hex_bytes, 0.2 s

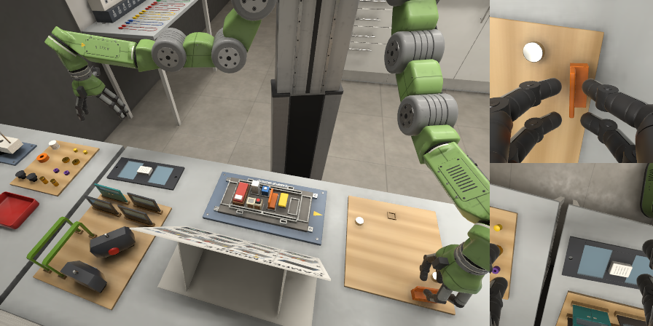R -545 572 779, 0 100 0, 100 0 -1, 126, tips 18 -74 147, 18 74 147, -18 74 147, -18 -74 147. L 409 702 211, -1 100 0, -18 0 -98, 18, tips 18 17 147, 18 -17 146, -18 -17 147, -18 17 147. Base. Camera 776, -5 74 67, 100 6 0

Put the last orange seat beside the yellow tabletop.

7FB8037FE800800800000800800800800800800800800800800800800802806849800800800DAE800800800800800800800800800800800800800800800
